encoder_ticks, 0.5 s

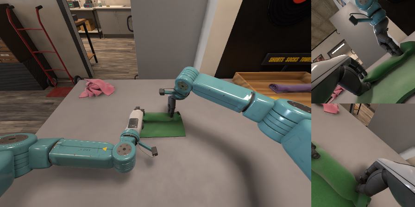R joints 86 21 -78 79 61 -78 57, 594 -75 843, -29 8 -95, 96 4 -29, 3, tips 15 30 125, 22 48 125, 5 48 126. L joints 70 30 -97 118 -24 -88 100, 547 63 854, 67 -8 -74, -74 -3 -67, 21, tips 15 -29 124, 21 -65 125, 4 -65 125. Torso joints 225. Base. Head 0 43. Camera 185 0 1284, 73 0 -68, 0 -100 0
3022,2293,1165,2953,2737,1161,2696,3,15,30,125,22,48,125,5,48,126,2842,2389,946,3387,1771,1052,3189,21,15,-29,124,21,-65,125,4,-65,125,225,0,0,2048,2048,2536

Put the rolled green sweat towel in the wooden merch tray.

3019,2293,1163,2953,2733,1165,2697,0,20,69,108,18,26,113,5,36,119,2837,2397,957,3447,1790,1011,3161,19,15,-29,125,21,-65,125,4,-65,125,225,0,0,2048,2048,2536
